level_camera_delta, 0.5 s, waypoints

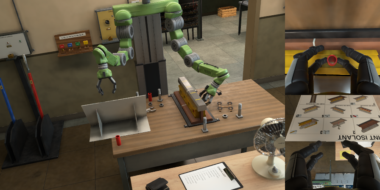R -315 775 1490, 4 95 -30, 99 0 16, 54, tips 18 -35 147, 18 35 147, -18 35 147, -18 -35 147. L 316 1039 1676, -61 79 -7, 11 0 -99, 44, tips 19 30 146, 18 -30 146, -18 -19 145, -18 18 144. Base. Camera 1099, -6 48 87, 99 12 0

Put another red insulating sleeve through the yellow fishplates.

R500500500500500500499t500500500i500500500m500500500r500500500 L500500500500500500506t500503500i500497500m500496501r500503501 B500500500
